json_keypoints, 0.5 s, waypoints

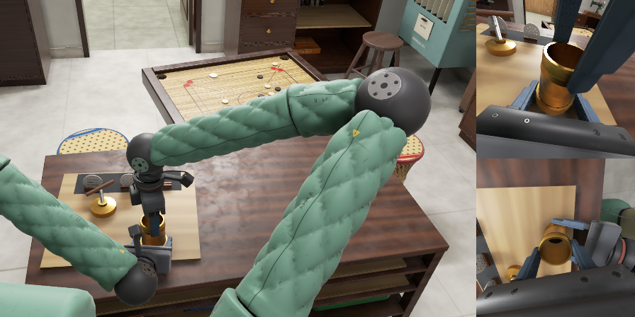R 552 -264 97, -1 0 -100, -100 1 1, 58. L 551 -264 26, 84 -33 -42, -36 -93 0, 67. Camera -200 -153 904, 72 -30 -63, -34 -94 7
{"right": {"points": [553.0, -263.8, 216.7, 591.2, -264.0, 96.5, 513.4, -263.0, 96.9]}, "left": {"points": [450.1, -224.4, 76.8, 535.9, -304.1, 26.2, 567.1, -223.3, 25.8]}}

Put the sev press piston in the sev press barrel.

{"right": {"points": [552.6, -263.3, 221.3, 597.2, -265.1, 101.2, 507.5, -262.3, 101.4]}, "left": {"points": [448.9, -226.0, 77.0, 537.8, -299.6, 26.3, 564.2, -226.9, 26.1]}}
